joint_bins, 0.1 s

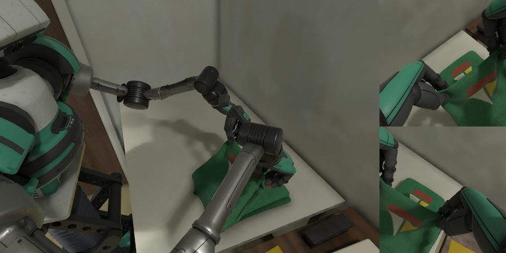R joints 72 47 -66 93 -113 68 -143, 569 -162 951, -18 16 -97, 97 17 -15, 1, tips 17 36 125, 22 52 126, 4 51 125, -13 47 122, -28 49 109. L joints 56 12 -46 88 32 -90 48, 554 -15 951, -17 -17 -97, -99 6 16, 3, tips 11 -36 125, 22 -52 126, 3 -55 126, -13 -49 122, -27 -49 109. Torso joints 278. Base. Camera 330 -482 1419, 14 78 -62, 97 -24 -8

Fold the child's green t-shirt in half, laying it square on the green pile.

130 123 127 121 128 131 127 0 128 128 128 128 128 128 128 128 128 128 128 128 128 128 128 131 126 129 122 129 128 127 0 127 128 128 128 128 128 128 128 128 128 128 128 128 128 128 128 128 128 128
